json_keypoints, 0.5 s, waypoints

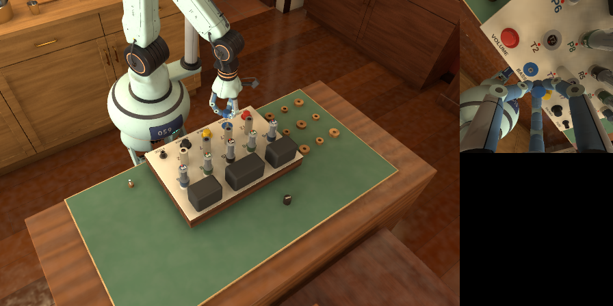R 287 127 156, 0 0 -100, 50 -87 0, 19, tips 0 -14 146, 17 10 146, -16 10 146. Base. Camera 1017 -381 999, -52 38 -77, 56 83 3
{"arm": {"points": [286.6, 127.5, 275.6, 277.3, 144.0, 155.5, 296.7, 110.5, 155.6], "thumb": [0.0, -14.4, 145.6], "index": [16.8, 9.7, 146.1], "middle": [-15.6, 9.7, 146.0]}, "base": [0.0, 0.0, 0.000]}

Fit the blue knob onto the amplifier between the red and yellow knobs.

{"arm": {"points": [275.7, 138.4, 231.6, 269.9, 150.1, 111.6, 282.2, 129.0, 111.5], "thumb": [1.0, -0.9, 139.1], "index": [-6.2, -1.3, 132.1], "middle": [6.4, 0.2, 134.0]}, "base": [0.0, 0.3, 0.000]}
